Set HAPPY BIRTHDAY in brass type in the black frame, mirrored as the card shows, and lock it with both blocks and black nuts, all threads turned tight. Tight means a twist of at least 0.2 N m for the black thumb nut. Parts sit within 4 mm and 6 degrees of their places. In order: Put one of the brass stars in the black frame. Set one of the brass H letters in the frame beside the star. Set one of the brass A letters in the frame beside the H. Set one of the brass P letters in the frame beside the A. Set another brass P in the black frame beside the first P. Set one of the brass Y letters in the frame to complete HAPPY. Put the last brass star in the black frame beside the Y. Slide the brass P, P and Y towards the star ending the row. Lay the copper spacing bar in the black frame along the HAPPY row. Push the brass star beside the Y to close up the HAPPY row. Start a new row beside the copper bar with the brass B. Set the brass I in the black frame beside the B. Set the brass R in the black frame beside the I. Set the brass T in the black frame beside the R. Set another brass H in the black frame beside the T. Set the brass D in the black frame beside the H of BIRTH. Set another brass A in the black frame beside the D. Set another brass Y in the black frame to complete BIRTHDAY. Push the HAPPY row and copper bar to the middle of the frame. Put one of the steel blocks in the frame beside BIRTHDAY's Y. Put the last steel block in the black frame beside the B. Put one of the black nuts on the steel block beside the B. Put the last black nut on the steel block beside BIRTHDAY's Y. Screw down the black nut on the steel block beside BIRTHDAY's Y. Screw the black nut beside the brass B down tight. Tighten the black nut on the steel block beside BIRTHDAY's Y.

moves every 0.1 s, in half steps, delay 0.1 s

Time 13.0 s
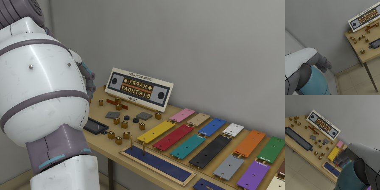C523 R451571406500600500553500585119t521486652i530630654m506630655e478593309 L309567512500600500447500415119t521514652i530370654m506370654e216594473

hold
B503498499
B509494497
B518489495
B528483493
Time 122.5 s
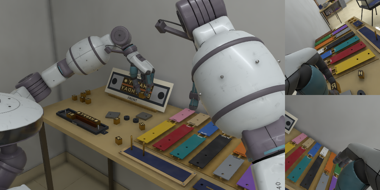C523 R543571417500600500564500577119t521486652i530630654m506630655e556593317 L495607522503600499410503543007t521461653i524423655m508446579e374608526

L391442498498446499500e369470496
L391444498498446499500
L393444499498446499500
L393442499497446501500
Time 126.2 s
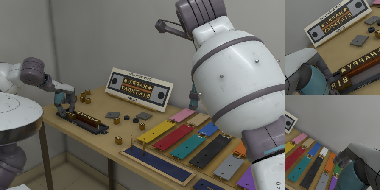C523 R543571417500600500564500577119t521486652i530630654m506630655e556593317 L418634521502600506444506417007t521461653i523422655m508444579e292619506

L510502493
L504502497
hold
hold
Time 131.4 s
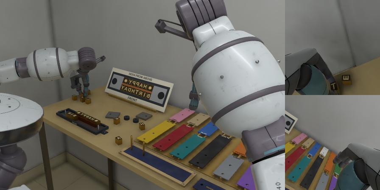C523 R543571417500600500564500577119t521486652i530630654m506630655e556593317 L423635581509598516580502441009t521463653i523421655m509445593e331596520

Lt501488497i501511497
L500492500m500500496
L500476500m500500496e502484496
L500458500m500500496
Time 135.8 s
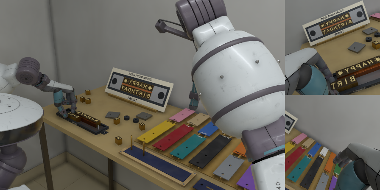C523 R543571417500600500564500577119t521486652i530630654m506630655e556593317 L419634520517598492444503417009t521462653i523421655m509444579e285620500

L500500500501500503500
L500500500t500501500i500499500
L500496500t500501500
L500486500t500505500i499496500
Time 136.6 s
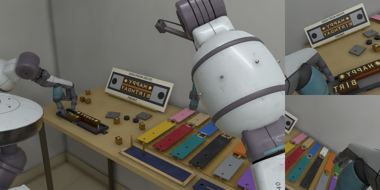C523 R543571417500600500564500577119t521486652i530630654m506630655e556593317 L420627520516598492443503418016t521467653i523416655m509445582e288618502

L550462492504532502500m500500507e542480533
L576474489503552504500m500500506e561482544
L593488486503564504500m500500503e576488551
L602496486504568502500m500500503e584492552
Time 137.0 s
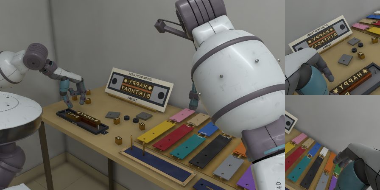C523 R543571416500600500564500577119t521486652i530630654m506630655e556592316 L434621517511599490418503442017t521468653i523415655m509446591e300614511

L602500484506570501500
L601502483506570501500
L601502483504570500500
L601504483505568498500e613504542
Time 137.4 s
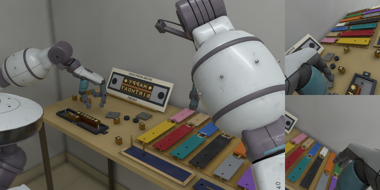C523 R543571417500600500564500577119t521486652i530630654m506630655e556593317 L456621512504599490400503492017t521468653i523415655m509446592e323614521

L601504483505568498500e620504536
L601502483505570498500e633508531
L601502483505570498500e641510524
L599506482506568496500e644506514
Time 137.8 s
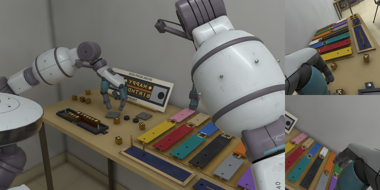C523 R543571417500600500564500577119t521486652i530630654m506630655e556593317 L477622508501600493410504543017t521468653i523415655m509446592e352615527

L597510481504568495500e641506504
L592518483504564495500
L582526485504556495500
L564524490504544497500
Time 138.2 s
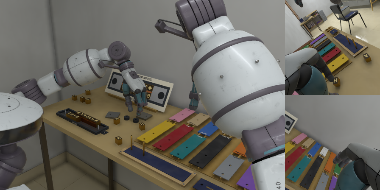C523 R543571417500600500564500577119t521486652i530630654m506630655e556593317 L497626504501600495440505580017t521468653i523415655m509446592e382618526

L545516492504532497500
L522508495503516499500
hold
hold
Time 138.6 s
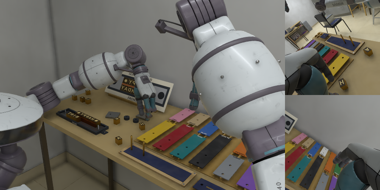C523 R543571417500600500564500577119t521486652i530630654m506630655e556593317 L503628503501600496452504588017t521468653i523415655m509446592e392619524

hold
L494504480e488498503
L489508462e480502504
L489512471
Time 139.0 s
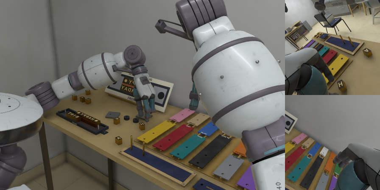C523 R543571417500600500564500577119t521486652i530630654m506630655e556593317 L502629499501600497452504588017t521468653i523415655m509446592e390619525

L496518489
L500526500
L501526503
L500520500
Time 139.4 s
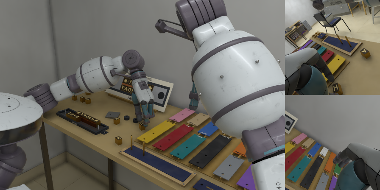C523 R543571417500600500564500577119t521486652i530630654m506630655e556593317 L501634498501600496452504588017t521468653i523415655m509446592e388622525

L500514500
hold
hold
hold
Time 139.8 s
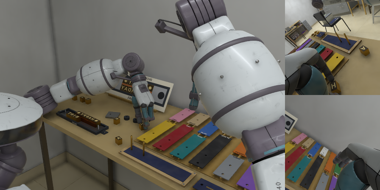C523 R543571417500600500564500577119t521486652i530630654m506630655e556593317 L501636498502600496452504588017t521468653i523415655m509446592e388623525

Lt500499501i500503500
Lt500496500i500506500
Lt501495500i501506500
Lt500495500i501506500
Lt500496500i501505500
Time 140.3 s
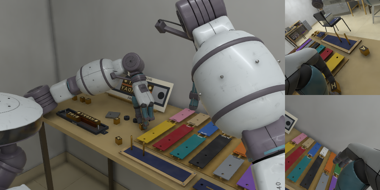C523 R543571417500600500564500577119t521486652i530630654m506630655e556593317 L501636498502600496452504588011t521464653i523421655m509446592e388623525

Lt500501500i500502500
Lt501496498i501505498m500500499
Lt501491498i501509497m500500496
L500498500t501488497i501511497
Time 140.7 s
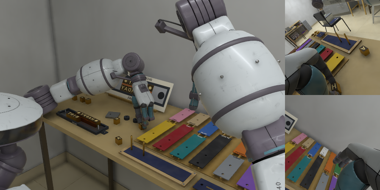C523 R543571417500600500564500577119t521486652i530630654m506630655e556593317 L501636498501600496452504588009t522464653i524423655m509446592e388623525

L498484499m500500496
L498466499t501488497i502511497m500500496
L501452498m500500496e510468498
L498442499m500500496e504462497
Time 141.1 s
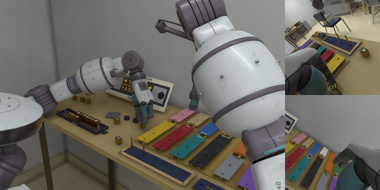C523 R543571417500600500564500577119t521486652i530630654m506630655e556593317 L501631498502600496452504588007t521463653i524424655m509446586e389620525

L480436504500488500500
L457434511500472500500t501489497m500500496
L432436519500456500500
L417438523501444498500e381468509
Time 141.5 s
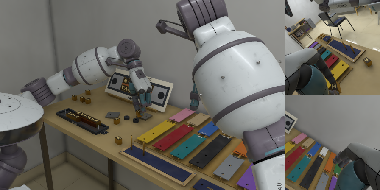C523 R543571417500600500564500577119t521486652i530630654m506630655e556593317 L495618499502600497440504580007t521463653i524424655m509446581e379613526

L409444526501440498500m500499498e369470503
L407446525500438500500e370470495
L407448525498438499500e378470487
L407448525498438499500e383470481
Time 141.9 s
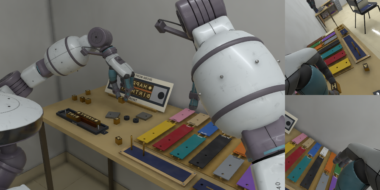C523 R543571417500600500564500577119t521486652i530630654m506630655e556593317 L476606506503600499411503545008t521463653i524424655m509445579e351606526

L405450524500438500500e390472475
L408450523500438500500e411488478
L409448526500438500500e426494479
L409450526499438502500e444498483
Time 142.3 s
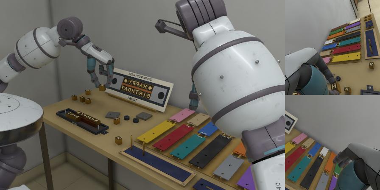C523 R543571417500600500564500577119t521486652i530630654m506630655e556593317 L455594512504600500400504500008t521463653i524424655m509445579e330602522

L407452525499438502500e450500483
L407456525501436503500
L404464526501434503500
L402474525501434503500
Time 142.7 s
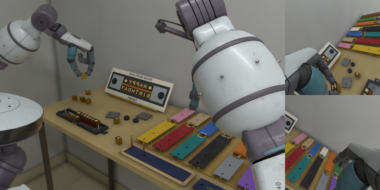C523 R543571417500600500564500577119t521486652i530630654m506630655e556593317 L435585518504600501412504453008t521463653i524424655m509445579e318601517

L405498524501436503500
L414528524501442503500
L449570516499464502500e446524475
L484604506e445540476
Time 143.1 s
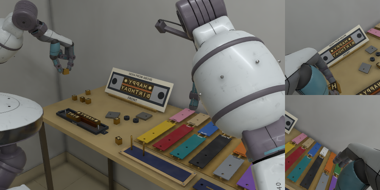C523 R543571416500600500564500577119t521486652i530630654m506630655e556593317 L416587524504600503441505420008t521463653i524424655m509445579e305604512

L500620500e453544478
L502620501e454542476
L500610500
L498600499
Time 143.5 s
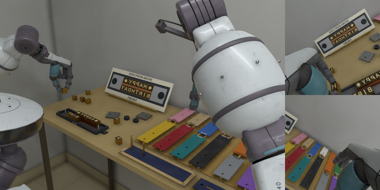C523 R543571417500600500564500577119t521486652i530630654m506630655e556593317 L415612524502600503442504419008t521462653i524424655m509445579e295613507

L500580500
L500556500
L501528498500500500500
hold
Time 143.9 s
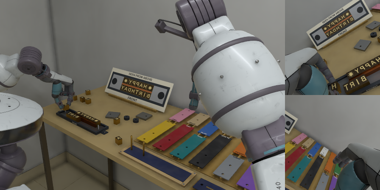C523 R543571417500600500564500577119t521486652i530630654m506630655e556593317 L415628524502600503442503419008t521462653i524424655m509445579e291617504

hold
hold
L502510501502498496500
L504520502504494495500
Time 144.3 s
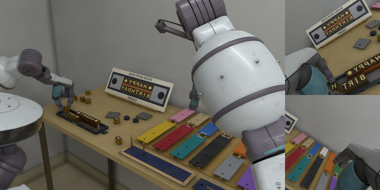C523 R543571417500600500564500577119t521486652i530630654m506630655e556593317 L416629524503600503442505418008t521462653i524424655m509445579e290618504

L504526502504496495500t502489498
L502524501
L499518497500500500500
L499510493
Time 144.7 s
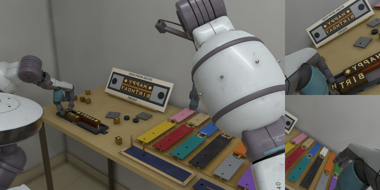C523 R543571417500600500564500577119t521486652i530630654m506630655e556593317 L416634524505600505444507417008t522463653i524424655m509445579e288619502

L502504490
L507500490
L512500488
L517500488
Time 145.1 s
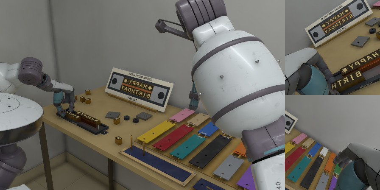C523 R543571417500600500564500577119t521486652i530630654m506630655e556593317 L417634522505600505444507417008t522462653i524423655m509445579e289619503

L514500489
L508502493
hold
hold
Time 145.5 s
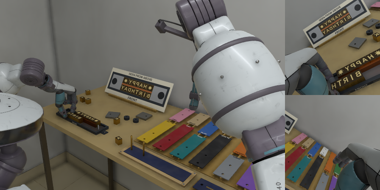C523 R543571417500600500564500577119t521486652i530630654m506630655e556593317 L419634520505600505444507417008t521462653i524423655m509445579e291619505

Lt502492498i501509498
L503502499501500503500t500497499i500503499
Lt500501500i500500499
L501502498501500503500i500500499
L500500500t500501500i500499500
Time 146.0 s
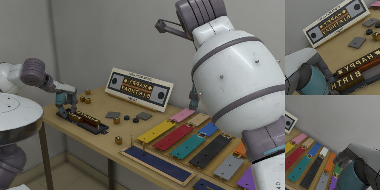C523 R543571417500600500564500577119t521486652i530630654m506630655e556593317 L419634520504600505444507417010t521463653i524422655m509445579e292618506

L500496500t500501500
L500484500t501503500i500498500
L500474500t501506500i500495500m500501504e505488504
L500464500t500504500i499495500m500501508e508484506
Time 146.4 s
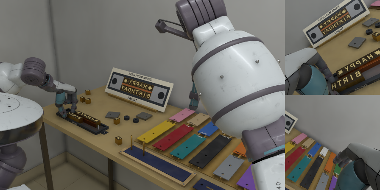C523 R543571417500600500564500577119t521486652i530630654m506630655e556593317 L419632520503600506444506417013t521465653i523420655m509445579e293617506

L498458504502502501500m500502509
L496458522504518502500m499500508
L494464546505540504500m499499506
L491476566506558507500m500500503
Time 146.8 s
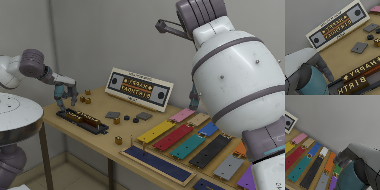C523 R543571416500600500564500577119t521486652i530630654m506630655e556593317 L419624523502600507436507423017t521469653i523415655m508446590e293616506

L488488578507568508500m500500502
L487498584511572505500
L484502585512572503500m500499501
L484502585514572502500e502500505
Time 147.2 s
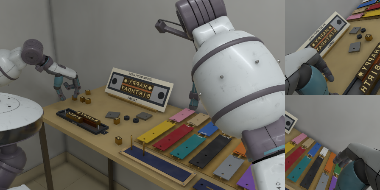C523 R543571417500600500564500577119t521486652i530630654m506630655e556593317 L417621540502599513407506465018t521469653i523415655m508446593e291619504

L485504584515574500500
L485506584513574500500
L484512585513574500500
L484518583514570498500
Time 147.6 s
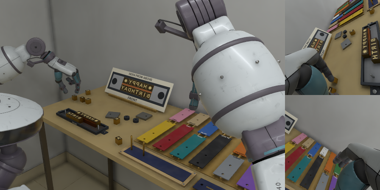C523 R543571416500600500564500577119t521486652i530630654m506630655e556593317 L414622559511598519402507520018t521469653i523415655m509446593e297619509

L486524577513566495500
L488524563511556496500
L492520549508542497500
L495514529504526500500e532496517
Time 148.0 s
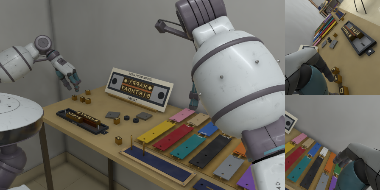C523 R543571417500600500564500577119t521486652i530630654m506630655e556593317 L412627574524595519421508561018t521469653i523415655m509446593e308621515

L498504510504510502500
L500498500
hold
Li500501500
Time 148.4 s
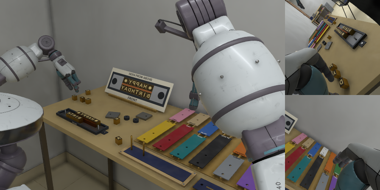C523 R543571417500600500564500577119t521486652i530630654m506630655e556593317 L412628577526595518427507568018t521469653i523415655m509446593e310621516

L501502494t500498500i500503500
L500504485t501494499i501506499m500500498
L501504478501498503500t500498500i500503500m500500499
L505506476i500499500m500500501
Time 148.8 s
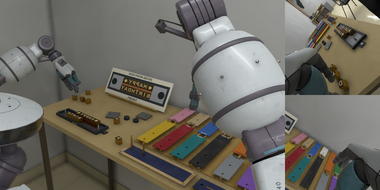C523 R543571417500600500564500577119t521486652i530630654m506630655e556593317 L412629575525595519426506567012t522465653i523419655m509446592e308621515

L504516482m500500501
L499532493t500501500
L498534499
L500526500
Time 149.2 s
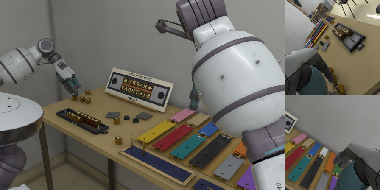C523 R543571417500600500564500577119t521486652i530630654m506630655e556593317 L412633572524595519426505567014t522466653i523417655m509446593e305623514

L500512500
hold
L500500500
hold
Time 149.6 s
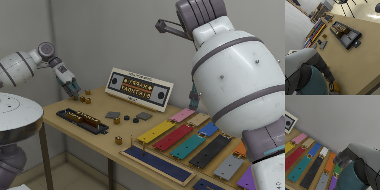C523 R543571417500600500564500577119t521486652i530630654m506630655e556593317 L413636572524595519426506567015t522467653i523417655m509446593e305623513

hold
Lt500496500i500504500
Lt500495500i500505500
Li501505500
Lt500496500i501505500
Lt500498499i500503499
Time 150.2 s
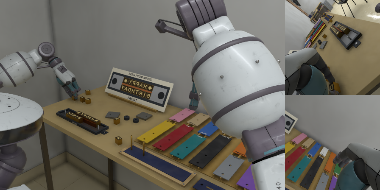C523 R543571417500600500564500577119t521486652i530630654m506630655e556593317 L413636572524595519426506567009t522463653i523421655m509446593e305623514

Lt501493498i501507498m500500497
Lt501489497i502511497m500501496
Lm500500496
L500490500t501488497i501511497m500500496
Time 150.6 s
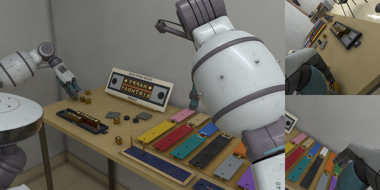C523 R543571417500600500564500577119t521486652i530630654m506630655e556593317 L413636572524595519426506567008t522462653i524423655m509446590e305623514

L500474500m500500496
L500458500m500500496
L501446498m500500496e513482506
L504446486500488500500e498478499
